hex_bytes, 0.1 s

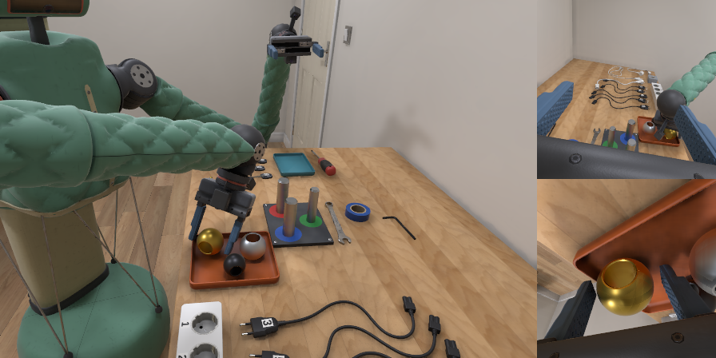R -97 448 566, -29 88 -38, 94 19 -28, 70. L 83 118 934, 15 7 -99, -99 7 -15, 110. Camera 481, 2 46 89, 100 -5 0

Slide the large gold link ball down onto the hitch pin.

7FD8007FB7F57FD805B93800800800800800800000
